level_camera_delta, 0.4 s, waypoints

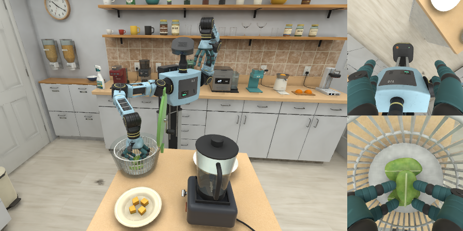R -180 599 747, 6 99 -9, -100 7 6, 26, tips 19 -22 109, 19 21 109, -19 19 108, -19 -19 108. L 192 178 1169, 0 100 0, -77 0 -64, 112, tips 19 66 131, 19 -66 131, -19 -66 131, -19 66 131. Camera 628, 0 42 91, 100 -1 0

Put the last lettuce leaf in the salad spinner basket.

R500500499501500499502t500498500i500502500m500502500r500498500 L500500500
